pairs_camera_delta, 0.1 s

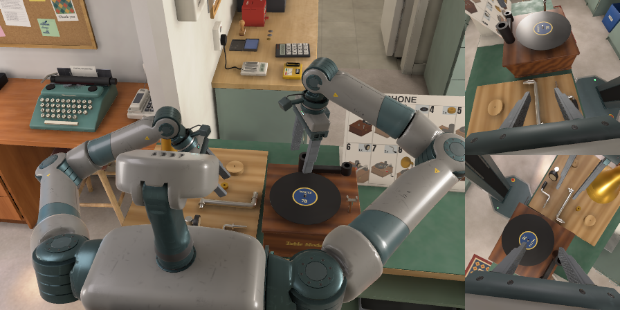R 190 6 1246, -7 75 66, -24 -65 72, 84. L -27 85 1336, 57 66 49, -14 66 -73, 63. Base. Camera 1940, -6 -74 -66

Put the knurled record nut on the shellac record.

R: position x=-63 y=-13 z=+35 rotation rx=+0.7 ry=-7.4 rz=-9.4 grip=-7 | L: position x=-62 y=+5 z=+39 rotation rx=-1.4 ry=+7.1 rz=-7.8 grip=-13 | base forward=+0 left=+0 turn_left=+0.0
